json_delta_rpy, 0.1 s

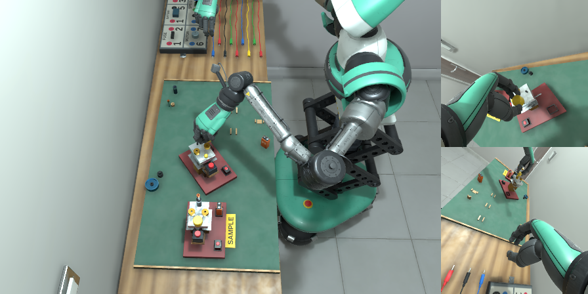R 551 -182 194, 0 0 -100, 22 97 0, 19, tips 15 30 124, 24 64 125, 6 64 125, -10 40 66, -22 39 59. L 545 299 181, 0 -1 -100, -83 -56 0, 19, tips 15 -28 124, 24 -61 126, 6 -62 125, -10 -43 56, -22 -42 51. Base. Camera 484 1014 1157, 2 -57 -82, -100 -2 0

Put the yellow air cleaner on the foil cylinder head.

{"left": {"position": {"x": 1.2, "y": 11.5, "z": -3.8}, "grip": 0.04}}
